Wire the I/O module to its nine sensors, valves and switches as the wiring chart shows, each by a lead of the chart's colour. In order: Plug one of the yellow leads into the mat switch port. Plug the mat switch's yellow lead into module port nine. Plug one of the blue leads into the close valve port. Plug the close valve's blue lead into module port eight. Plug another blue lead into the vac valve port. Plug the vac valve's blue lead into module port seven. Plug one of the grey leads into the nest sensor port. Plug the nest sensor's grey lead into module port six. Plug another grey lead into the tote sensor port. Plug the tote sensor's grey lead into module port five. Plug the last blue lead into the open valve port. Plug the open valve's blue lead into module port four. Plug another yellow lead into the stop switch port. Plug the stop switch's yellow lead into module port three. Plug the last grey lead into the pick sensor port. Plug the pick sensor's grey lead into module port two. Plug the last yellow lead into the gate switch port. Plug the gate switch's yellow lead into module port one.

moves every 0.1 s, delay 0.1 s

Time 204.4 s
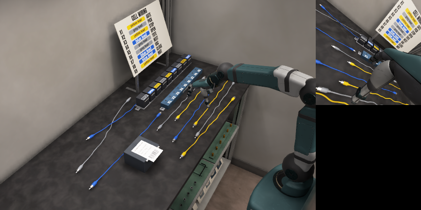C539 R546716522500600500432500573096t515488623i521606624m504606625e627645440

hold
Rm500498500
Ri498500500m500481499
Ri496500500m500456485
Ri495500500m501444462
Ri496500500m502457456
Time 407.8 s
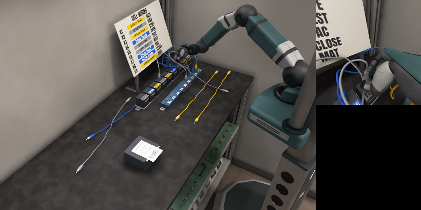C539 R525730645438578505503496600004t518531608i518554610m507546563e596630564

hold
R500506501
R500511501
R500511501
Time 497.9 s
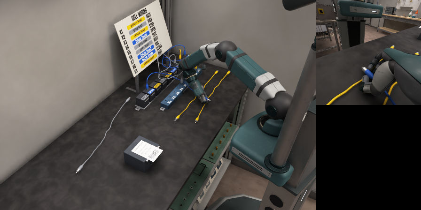C539 R567757571557582496493500400008t518529607i519559608m506544574e575662542

Rt500511495i501490494m500500498
Rt501517491i503485490m500500497
R500499500t502518491i504484490m500500497
R500493500t501516492i503486492m500500497
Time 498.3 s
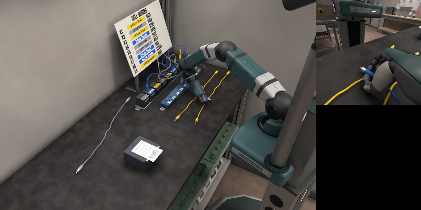C539 R567757571557582496493500400003t518532606i519556607m506544573e575663542

R500484500t500512495i502489495m500500497
R500475500t500512494m500500497
R501471500i502489494m500500497
R501480500i501488493m500500497
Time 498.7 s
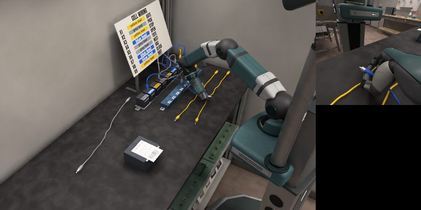C539 R567749571557582496493500400002t518533607i520556608m506545568e576656540

hold
Rm500500497
R500500500
R500495500502501500500t502511494m500500497
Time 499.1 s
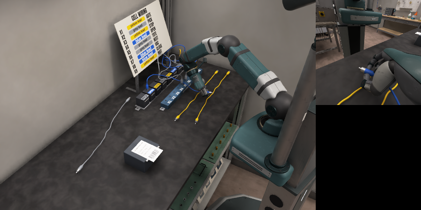C539 R567746571557582496493500400002t517534606i520556608m507545565e576655540

R497472501512504502500
R495449501522507505500
R493446500527508508500t502509495i500489493
R491459500528509510500t502506497i500492495
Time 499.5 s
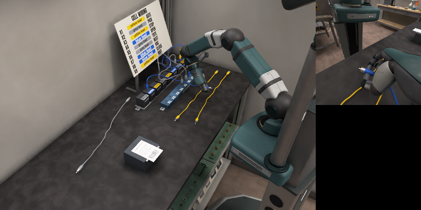C539 R565731572553584510485521403001t517534606i520556608m507545563e582634530

R488474501528510511500
R486483500527511513500t501508496i501490494
R486489500526511514500t502510495i502488492
R486492501525511516500t501511494i502486491
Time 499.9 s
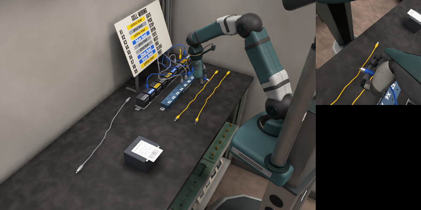C539 R559721573542583538465553423002t518534606i518557608m507545563e590617514

R486494501524511517500t502513493i503485490
R485494500523512519500t502515492i504484489
R484494499522512521500i503483489
R484494499521511522500
